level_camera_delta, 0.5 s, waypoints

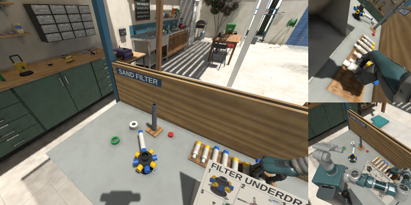R 488 610 230, 0 100 0, -87 0 49, 22, tips 15 29 124, 24 66 125, 6 66 124, -10 40 61, -21 40 55. Base. Camera 683, 0 61 79, 100 0 0

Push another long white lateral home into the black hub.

R407390536502463495485t503526490i498485495m499488495r500501496l500501496 B500500500
